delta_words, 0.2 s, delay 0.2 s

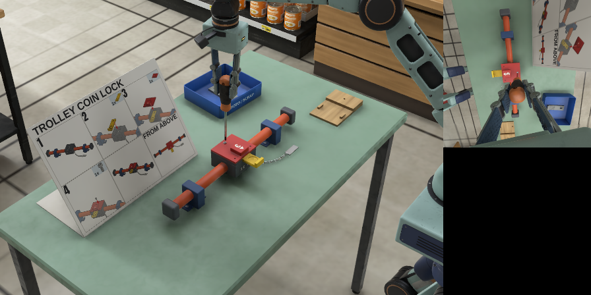R 4 906 1365, 0 100 0, -88 0 48, 31. Base. Camera 2025, 0 63 78, 100 1 0

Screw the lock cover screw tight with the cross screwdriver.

R right 1 down 2 away 2 ccw 46 close 10
